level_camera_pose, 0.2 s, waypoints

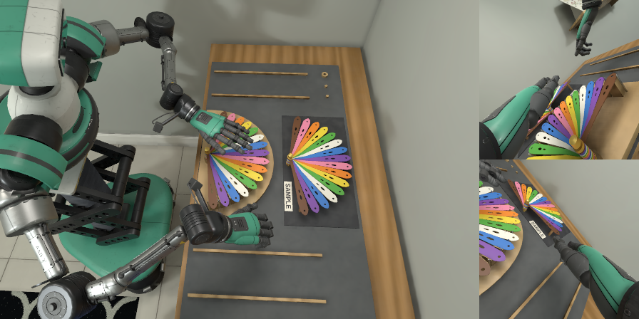R 3 842 295, -1 100 0, 95 1 31, 0, tips 65 96 80, 23 80 105, 4 84 111, -14 79 106, -32 69 91. L -52 868 567, 43 86 -27, -73 50 46, 29, tips 55 -104 74, 27 -143 97, 4 -153 102, -17 -145 97, -40 -122 86. Base. Camera 1768, -1 85 53, 100 1 0
R501710324499600500595501531000t500500500i500500500m500500500r500500500l500500500 L487717392543586473427550546029t500500500i500500500m500500500r500500500l500500500 B500500500

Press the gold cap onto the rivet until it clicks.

L487723392l500499499
